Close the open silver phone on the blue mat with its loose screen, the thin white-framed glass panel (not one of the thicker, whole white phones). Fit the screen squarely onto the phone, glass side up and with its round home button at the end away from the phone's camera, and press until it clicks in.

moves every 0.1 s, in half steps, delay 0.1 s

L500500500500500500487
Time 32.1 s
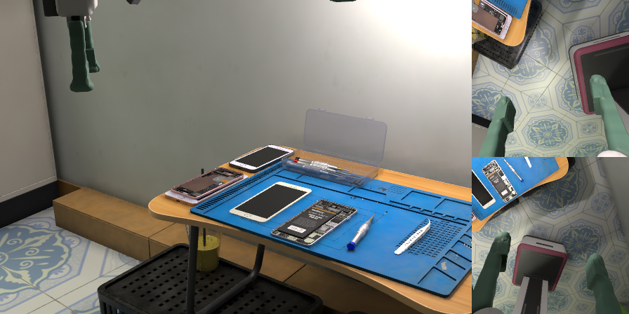C522 R523522420500600500510500401100e481486381 L444557478500600500510500400100e408507524

L513506505498496499500
L532516513497492496500
L555530521497486494500
L573544529495478493500
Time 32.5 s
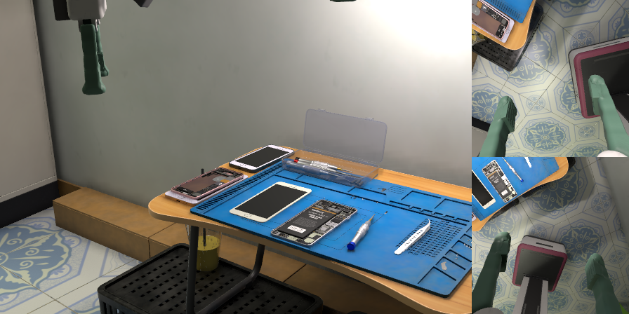C522 R523522420500600500510500401100e481486381 L449560480502600499514498401094e409512524

L583550532497472494500
L586550531497470496500
L586548531496470498500
L586548531498470499500
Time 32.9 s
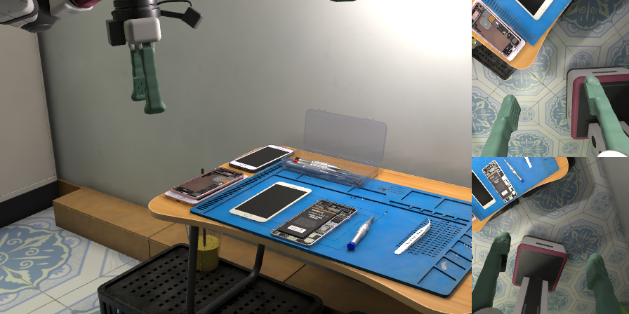C522 R523522420500600500510500401100e481486381 L467570486505600495534493406087e416534520

L586548531500468500500
L587548532501468503500
L587548532500468504500
L586548531501468503500
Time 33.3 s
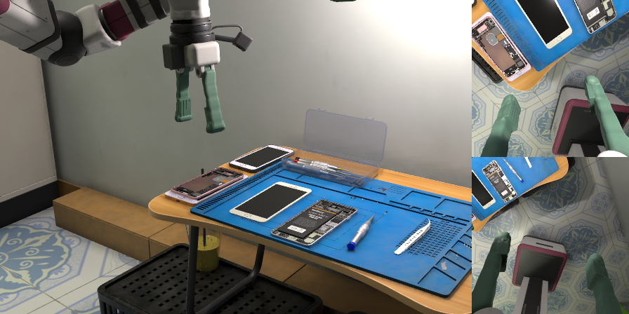C522 R523522420500600500510500401100e481486381 L486581493503600494556493417087e428547511

L585546533504470502500
L583544532505472503500
L574538527506476501500
L560532524507482499500
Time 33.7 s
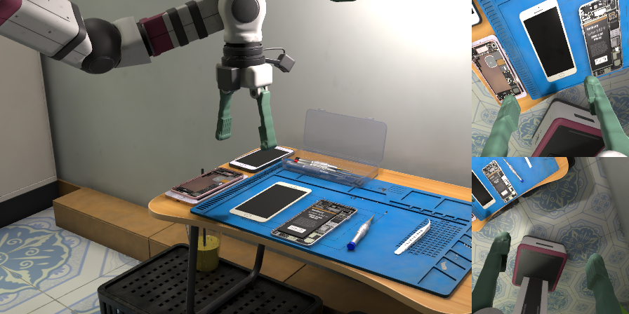C522 R523522420500600500510500401100e481486381 L504592500500600495572497431087e443549502

L545522518508488498500
L532514513508492498500
L518508508
hold
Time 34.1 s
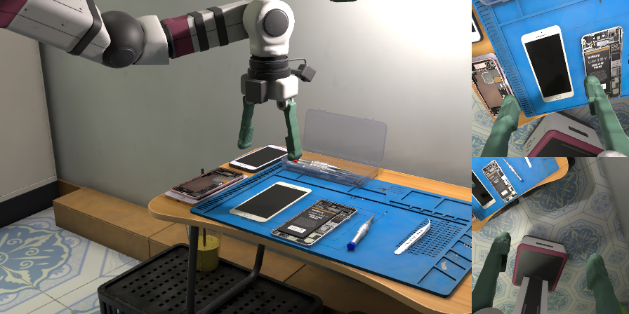C522 R523522420500600500510500401100e481486381 L512597503499600499578500437087e453546496

hold
hold
hold
R500510500e501514498 L499510502e500510500
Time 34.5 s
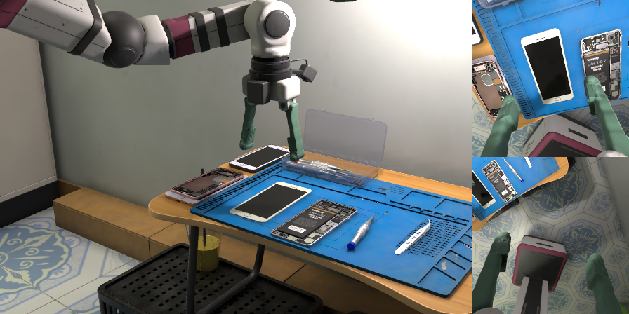C522 R523522420500600500510500401100e481486381 L513597503500600500578500437087e453546496

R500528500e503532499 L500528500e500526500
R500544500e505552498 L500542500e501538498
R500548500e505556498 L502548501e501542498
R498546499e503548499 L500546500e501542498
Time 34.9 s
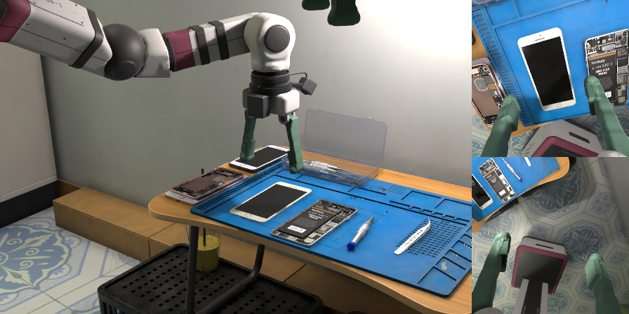C522 R523529420500600500510500401100e482493381 L513604503500600500578500437087e453550496

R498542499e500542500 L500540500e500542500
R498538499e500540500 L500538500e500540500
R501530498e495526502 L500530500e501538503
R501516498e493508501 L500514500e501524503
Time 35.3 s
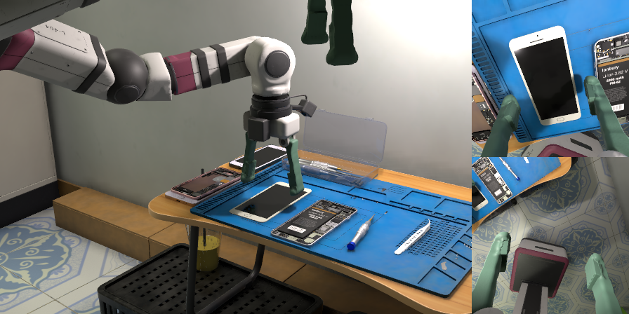C522 R523539420500600500510500401100e482503381 L513613503500600500578500437087e453560496

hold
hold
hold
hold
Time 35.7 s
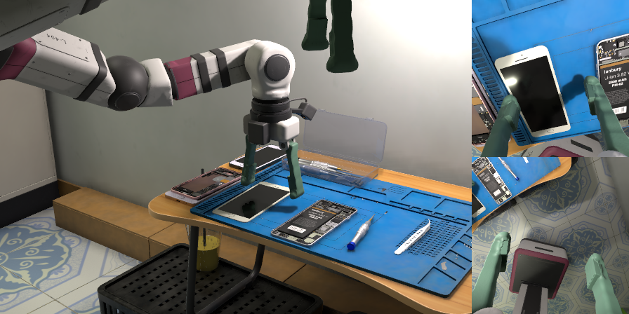C522 R523540420500600500510500401100e481503381 L513614504500600500578500437087e453563496

L486504501500498500500
L472506501500496500500
L465508501
L468512501500498500500
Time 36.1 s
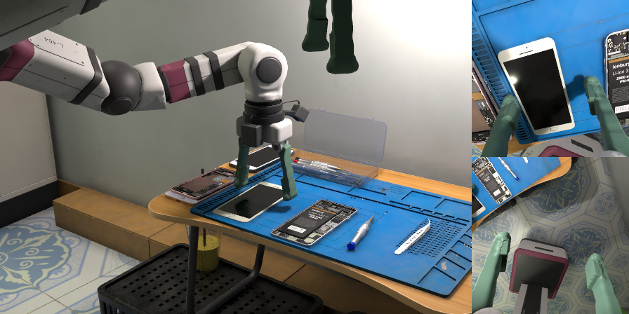C522 R523540420500600500510500401100e481503381 L509615504501600500579499439087e450565497

L481516501
L493520501
L498518499
L500512500
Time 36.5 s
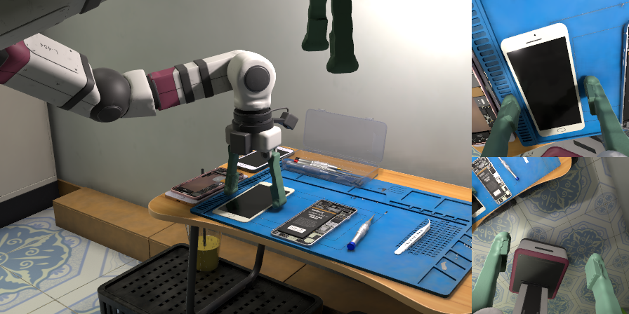C522 R523540420500600500510500401100e481503381 L505618504500600500579500439087e446568499

hold
L500510500
L500510500498500499479
hold
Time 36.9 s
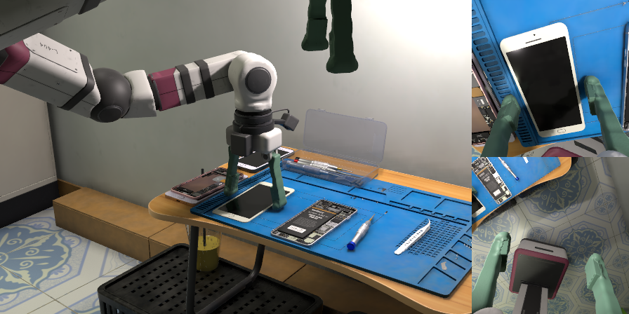C522 R523540420500600500510500401100e481503381 L505618504500600501579501439087e446568498

hold
hold
hold
hold
